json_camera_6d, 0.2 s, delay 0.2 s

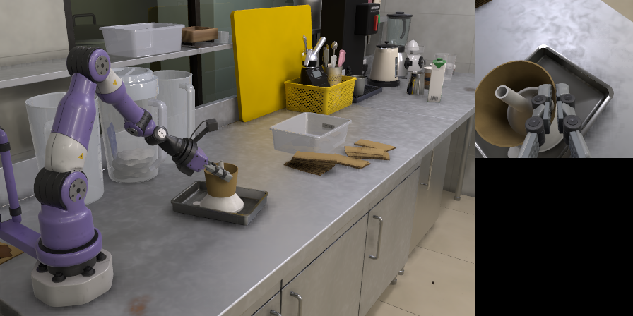R -30 43 1196, 73 45 51, 34 41 -85, 4. Camera 1410, 0 -94 -35
{"arm": {"position": [-0.030, 0.043, 1.196], "rotation": [0.586, -0.797, -0.145, 0.344, 0.407, -0.846], "gripper": 0.004}}

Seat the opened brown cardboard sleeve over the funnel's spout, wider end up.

{"arm": {"position": [-0.030, 0.043, 1.196], "rotation": [0.587, -0.797, -0.145, 0.344, 0.407, -0.846], "gripper": 0.018}}
